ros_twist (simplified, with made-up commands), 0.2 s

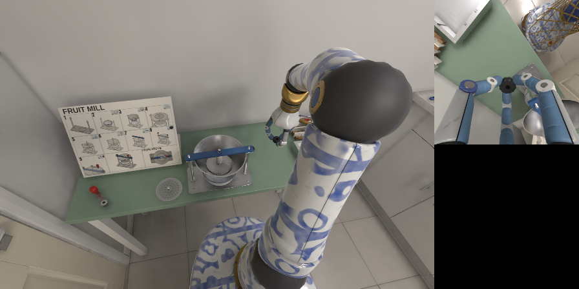R 439 -175 1015, 1 0 -100, -32 95 0, 23, tips 0 -17 146, 17 10 146, -18 11 146. Base. Head -11 50. Camera 16 136 1548, 63 -12 -77, -19 -98 0

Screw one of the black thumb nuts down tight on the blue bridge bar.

twist: {linear: {x: 0.004, y: 0.151, z: 0.111}, angular: {x: -0.02, y: -0.01, z: 1.42}}
gripper: {position: 0.008}
thumb: {thumb_x: 0.000, thumb_y: 0.000, thumb_z: 0.000}
index: {index_x: 0.000, index_y: 0.000, index_z: 0.000}
middle: {middle_x: 0.000, middle_y: 0.000, middle_z: 0.000}
cmd_vel: {linear: {x: 0.000, y: 0.000}, angular: {z: 0.00}}
head: {pan: 0.00, tilt: 0.00}
